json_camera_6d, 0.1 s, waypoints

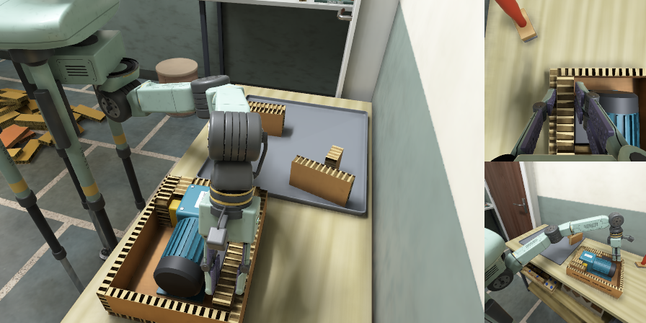R -26 194 531, -6 93 36, -98 -13 17, 33. Base. Camera 1490, 0 -78 -63
{"arm": {"position": [-0.026, 0.194, 0.531], "rotation": [-0.204, 0.338, -0.919, -0.977, -0.128, 0.170], "gripper": 0.033}, "base": [0.000, 0.000, 0.000]}

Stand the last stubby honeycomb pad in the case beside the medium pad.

{"arm": {"position": [-0.016, 0.164, 0.523], "rotation": [-0.189, 0.343, -0.920, -0.980, -0.126, 0.155], "gripper": 0.033}, "base": [0.000, 0.000, 0.000]}
